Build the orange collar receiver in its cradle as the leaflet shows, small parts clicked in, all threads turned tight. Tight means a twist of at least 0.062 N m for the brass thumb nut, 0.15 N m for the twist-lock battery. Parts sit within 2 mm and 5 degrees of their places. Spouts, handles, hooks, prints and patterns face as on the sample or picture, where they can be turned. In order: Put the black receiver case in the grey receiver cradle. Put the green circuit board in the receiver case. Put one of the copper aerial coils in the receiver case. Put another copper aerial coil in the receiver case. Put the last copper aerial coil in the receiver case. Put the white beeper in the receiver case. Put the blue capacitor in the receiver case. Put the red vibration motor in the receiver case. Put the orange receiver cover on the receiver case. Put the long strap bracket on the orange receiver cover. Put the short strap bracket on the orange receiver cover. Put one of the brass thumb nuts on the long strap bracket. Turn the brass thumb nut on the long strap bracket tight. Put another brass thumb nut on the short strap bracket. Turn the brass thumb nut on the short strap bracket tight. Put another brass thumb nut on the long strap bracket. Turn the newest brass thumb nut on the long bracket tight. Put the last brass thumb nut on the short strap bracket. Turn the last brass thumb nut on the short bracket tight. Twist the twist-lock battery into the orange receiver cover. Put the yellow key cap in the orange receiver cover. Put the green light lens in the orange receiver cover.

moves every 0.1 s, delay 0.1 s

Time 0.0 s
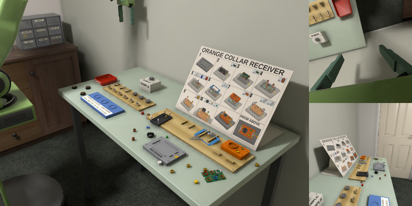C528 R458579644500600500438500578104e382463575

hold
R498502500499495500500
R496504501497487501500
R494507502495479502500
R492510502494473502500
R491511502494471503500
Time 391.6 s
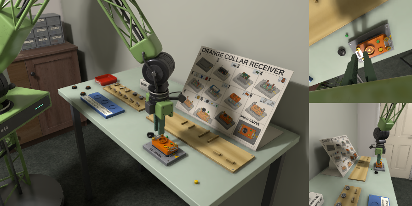C528 R501640448500600500553500415016e432486470

R495500496500462500500
R495500496500462500500
R495500496500462500500
R495501496500462500500
R494502496500462500500
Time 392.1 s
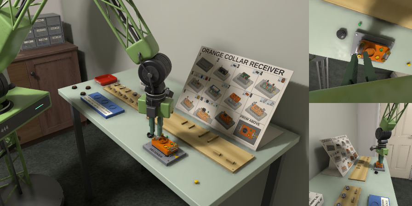C528 R498640446500600500595500470016e431485468

R495505496500466500500
R496508496500472500500
R498508498500484500500
R500507500
R500505500
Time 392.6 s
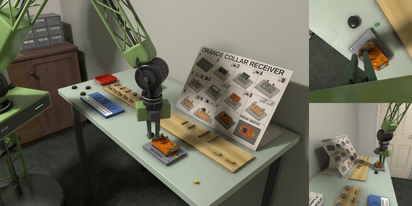C528 R496643444500600500598500517016e431486467

hold
hold
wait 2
R500501500
hold
hold
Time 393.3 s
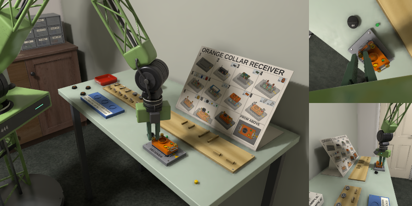C528 R496644444500600500599500517016e432487466

R500500500500500500484
hold
hold
hold
R500500500500502500500
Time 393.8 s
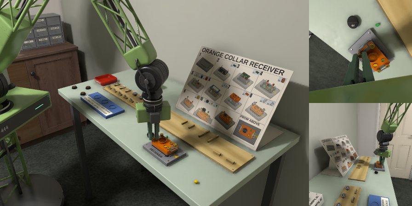C528 R496644444500600500599500517010e432487466

R500500500500515500500
R500500500500529500500
R500500500500535500500
R500500500500535500500
R500500500500491500500
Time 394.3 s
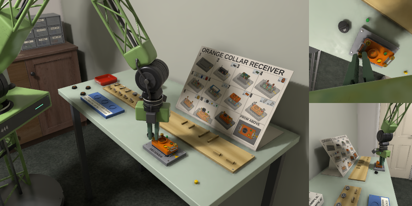C528 R496644444500600500597500477011e432487466

hold
hold
hold
hold
R500500500500500500510
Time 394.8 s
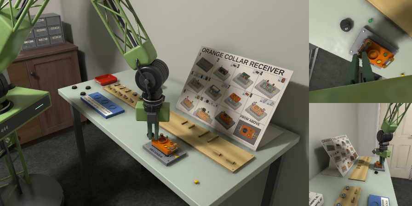C528 R496644444500600500600500491010e432487466

R500500500500500500506
hold
hold
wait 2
R500496500
R500492501500498500500
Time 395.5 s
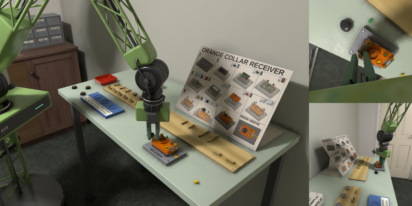C528 R496644444500600500600500491016e432487466

R499487505500487500500
R499486510500475500524
R498488514500466500500
R498494516500461500500
R497499517500460500500
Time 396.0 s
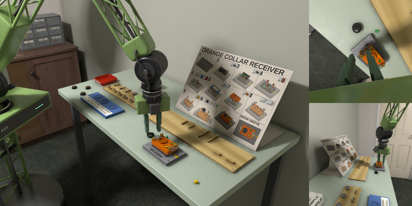C528 R496638449500600500595500530037e429483470

R497500517500460500500
R497500517500460500500
R498500517500459500500
R497502517500459500500
R497506516500461500500
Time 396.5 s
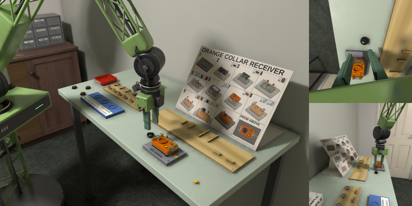C528 R494638458500600500548500588040e428481475

R498513514500466500500
R499518511500472500500
R499517506500483500500
R499513503500493500500
R499508501
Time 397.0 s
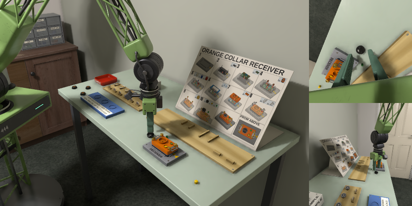C528 R493645464501600500501500600040e432484478

R500504500
hold
hold
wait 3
R500506500500503500475
R500511500500506501500
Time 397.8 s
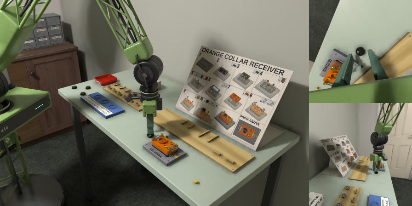C528 R493647464500600500500500600040e434485478

R500514500
R499512500
R499508500
R500504500
hold
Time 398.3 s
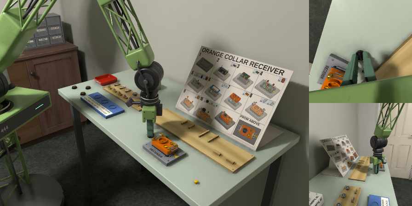C528 R493653464499600500506500600015e437489477

R501501500500500500492
R501501500500500500492
R500501500500500500492
R500500500500500500493
hold
